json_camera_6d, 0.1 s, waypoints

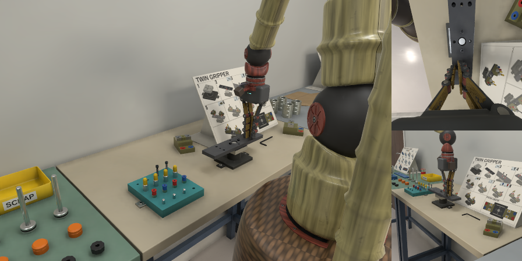R 197 8 1066, -1 92 38, -68 -29 67, 6. Camera 504, 1 -93 -38
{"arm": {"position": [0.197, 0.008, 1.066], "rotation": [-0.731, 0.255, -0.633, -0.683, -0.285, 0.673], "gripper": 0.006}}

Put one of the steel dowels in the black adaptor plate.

{"arm": {"position": [0.197, 0.009, 1.066], "rotation": [-0.731, 0.257, -0.632, -0.682, -0.291, 0.670], "gripper": 0.017}}
